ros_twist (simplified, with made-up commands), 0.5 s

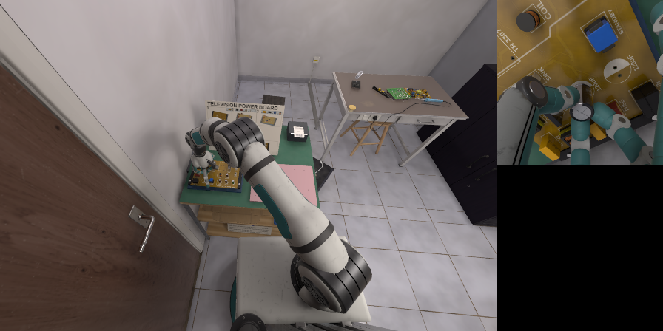R 577 409 62, 1 3 -100, 6 100 3, 15, tips 0 -14 145, 90 -29 145, 10 13 146, -9 13 146, -89 -29 145. Base. Camera 14 187 897, 58 -1 -82, -2 -100 0

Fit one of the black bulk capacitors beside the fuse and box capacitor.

twist: {linear: {x: 0.000, y: 0.001, z: 0.008}, angular: {x: 0.00, y: 0.00, z: 0.00}}
gripper: {position: 0.000}
thumb: {thumb_x: 0.000, thumb_y: -0.010, thumb_z: 0.011}
index: {index_x: 0.000, index_y: 0.000, index_z: 0.000}
middle: {middle_x: 0.008, middle_y: 0.011, middle_z: 0.012}
ring: {ring_x: -0.010, ring_y: 0.008, ring_z: 0.011}
little: {little_x: 0.000, little_y: 0.000, little_z: 0.000}
cmd_vel: {linear: {x: 0.000, y: 0.000}, angular: {z: 0.000}}
